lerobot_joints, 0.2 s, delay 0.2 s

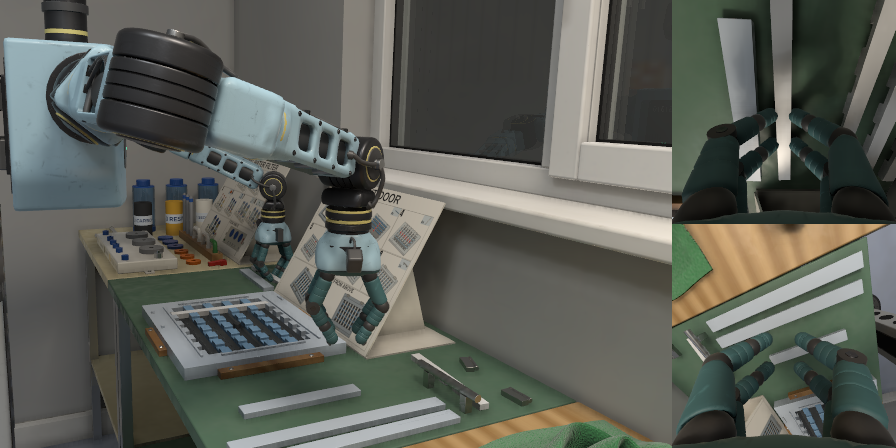R joints 50 94 -65 126 83 -76 -125, 347 -374 135, 0 0 -100, -93 37 0, 22, tips 19 -19 131, 19 19 131, -19 19 131, -19 -19 131. L joints 74 49 -101 71 -93 65 24, 527 344 15, 0 0 -100, 100 2 0, 11, tips 19 13 131, 19 -14 131, -19 -13 131, -19 14 131. Torso joints 688. Base. Camera -34 -1079 421, 45 87 -18, 89 -45 3
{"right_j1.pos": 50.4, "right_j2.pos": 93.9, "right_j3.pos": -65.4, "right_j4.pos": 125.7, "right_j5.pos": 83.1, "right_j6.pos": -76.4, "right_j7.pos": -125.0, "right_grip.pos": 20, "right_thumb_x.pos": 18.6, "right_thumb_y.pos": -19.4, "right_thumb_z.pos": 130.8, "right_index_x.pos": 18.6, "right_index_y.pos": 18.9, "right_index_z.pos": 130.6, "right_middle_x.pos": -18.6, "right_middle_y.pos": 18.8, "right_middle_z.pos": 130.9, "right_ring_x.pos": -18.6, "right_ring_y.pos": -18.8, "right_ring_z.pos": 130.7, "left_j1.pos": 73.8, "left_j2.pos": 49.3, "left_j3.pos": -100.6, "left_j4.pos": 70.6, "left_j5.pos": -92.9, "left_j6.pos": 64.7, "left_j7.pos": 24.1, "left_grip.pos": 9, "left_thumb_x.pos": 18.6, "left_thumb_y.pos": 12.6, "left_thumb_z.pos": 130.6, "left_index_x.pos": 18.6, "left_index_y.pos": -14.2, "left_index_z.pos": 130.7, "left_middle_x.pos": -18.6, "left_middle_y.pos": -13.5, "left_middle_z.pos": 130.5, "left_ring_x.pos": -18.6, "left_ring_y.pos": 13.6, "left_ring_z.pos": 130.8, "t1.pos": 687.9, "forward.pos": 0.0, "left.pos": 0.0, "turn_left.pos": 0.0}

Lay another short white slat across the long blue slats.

{"right_j1.pos": 50.4, "right_j2.pos": 94.0, "right_j3.pos": -65.4, "right_j4.pos": 125.8, "right_j5.pos": 83.2, "right_j6.pos": -76.4, "right_j7.pos": -125.0, "right_grip.pos": 20, "right_thumb_x.pos": 18.6, "right_thumb_y.pos": -19.4, "right_thumb_z.pos": 130.7, "right_index_x.pos": 18.6, "right_index_y.pos": 18.4, "right_index_z.pos": 130.6, "right_middle_x.pos": -18.6, "right_middle_y.pos": 18.5, "right_middle_z.pos": 130.9, "right_ring_x.pos": -18.6, "right_ring_y.pos": -18.5, "right_ring_z.pos": 130.7, "left_j1.pos": 75.2, "left_j2.pos": 50.6, "left_j3.pos": -100.3, "left_j4.pos": 72.8, "left_j5.pos": -93.0, "left_j6.pos": 66.5, "left_j7.pos": 24.8, "left_grip.pos": 0, "left_thumb_x.pos": 18.6, "left_thumb_y.pos": 3.4, "left_thumb_z.pos": 126.8, "left_index_x.pos": 18.6, "left_index_y.pos": 1.7, "left_index_z.pos": 124.0, "left_middle_x.pos": -18.6, "left_middle_y.pos": 1.7, "left_middle_z.pos": 123.8, "left_ring_x.pos": -18.6, "left_ring_y.pos": -2.1, "left_ring_z.pos": 124.1, "t1.pos": 687.8, "forward.pos": -0.1, "left.pos": 0.0, "turn_left.pos": 0.0}
